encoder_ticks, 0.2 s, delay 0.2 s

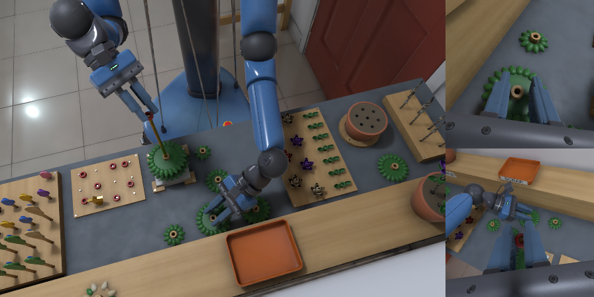R joints -17 16 128 28 -96 160, 527 29 311, 49 63 -60, 79 -61 0, 17. L joints 12 21 65 51 -65 104, 660 173 28, 51 -62 -60, -77 -64 0, 28. Torso joints 641. Base. Camera 867 241 883, -43 -7 -90, -12 99 -2
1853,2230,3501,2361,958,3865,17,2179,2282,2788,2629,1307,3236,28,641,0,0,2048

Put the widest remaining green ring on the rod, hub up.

1855,2174,3468,2361,1037,3823,0,2179,2285,2774,2634,1316,3225,2,641,0,0,2048
